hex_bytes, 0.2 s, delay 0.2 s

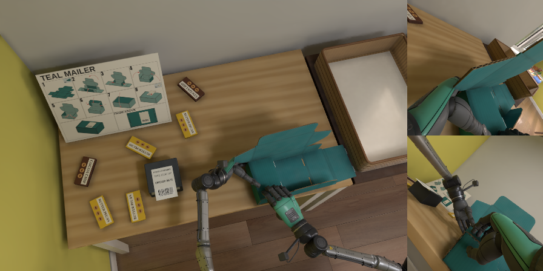R 222 1240 265, -36 69 63, -43 -72 55, 30, tips 15 25 124, 21 69 126, 4 70 125, -13 64 122, -27 66 110. L 187 1239 359, 93 33 -18, -6 -35 -93, 96, tips 15 12 123, 21 -104 125, 4 -107 125, -13 -108 121, -28 -104 103. Base. Camera 2121, 0 93 37, 100 0 0

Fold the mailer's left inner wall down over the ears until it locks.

800800800800800800B6F8008008008008008008008008008008008008008008007BB8287AE7256C58C800B800800800800800800804813800800800800800800800800800800
